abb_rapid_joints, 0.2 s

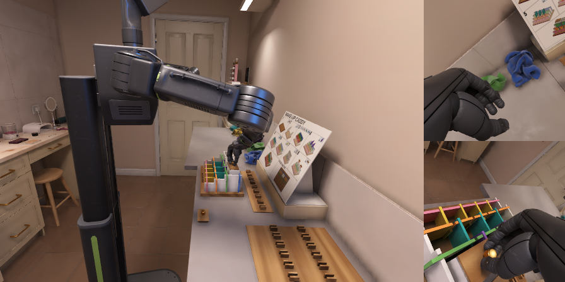R joints 78 28 -107 93 112 -41 -60, 440 2 138, 2 3 -100, -28 96 2, 8, tips 13 29 105, 20 50 105, 6 51 105, -8 36 47, -18 35 43. L joints 55 104 -58 133 72 -52 40, 401 379 325, 0 0 -100, -100 0 0, 13, tips 13 -26 105, 20 -52 105, 5 -52 105, -9 -34 55, -18 -32 50. Torso joints 934. Base. Camera 146 -783 497, 23 93 -30, 97 -22 4
T_ROB_R: MoveAbsJ [78.2,28.4,-106.9,92.5,111.6,-40.7,-59.6], vmax, fine, tool0;
T_ROB_R: g_MoveTo 8.3;
T_ROB_R: Set_thumb [12.9,29.4,104.6];
T_ROB_R: Set_index [19.7,50.0,105.1];
T_ROB_R: Set_middle [5.7,50.6,105.5];
T_ROB_R: Set_ring [-8.2,35.8,47.1];
T_ROB_R: Set_little [-18.5,35.5,42.6];
T_ROB_L: MoveAbsJ [54.6,104.1,-57.6,132.8,71.6,-52.0,39.8], vmax, fine, tool0;
T_ROB_L: g_MoveTo 13.4;
T_ROB_L: Set_thumb [12.5,-26.1,104.8];
T_ROB_L: Set_index [20.0,-52.2,105.4];
T_ROB_L: Set_middle [5.2,-51.9,105.4];
T_ROB_L: Set_ring [-8.6,-34.0,55.5];
T_ROB_L: Set_little [-17.7,-32.5,49.8];
Set_torso [933.7];
Set_base [0.0,0.0,0.0];

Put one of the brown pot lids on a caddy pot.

T_ROB_R: MoveAbsJ [77.6,28.2,-106.9,91.9,111.5,-40.5,-60.0], vmax, fine, tool0;
T_ROB_R: g_MoveTo 0.0;
T_ROB_R: Set_thumb [13.9,44.3,99.5];
T_ROB_R: Set_index [18.1,43.1,102.2];
T_ROB_R: Set_middle [5.0,42.2,101.9];
T_ROB_R: Set_ring [-8.3,35.9,47.0];
T_ROB_R: Set_little [-18.2,35.5,42.5];
T_ROB_L: g_MoveTo 13.6;
T_ROB_L: Set_thumb [12.1,-26.1,104.5];
T_ROB_L: Set_index [20.0,-52.2,105.6];
T_ROB_L: Set_middle [4.3,-52.7,105.6];
T_ROB_L: Set_ring [-8.7,-33.8,55.6];
T_ROB_L: Set_little [-17.4,-32.4,49.7];
Set_base [-0.1,0.0,0.0];
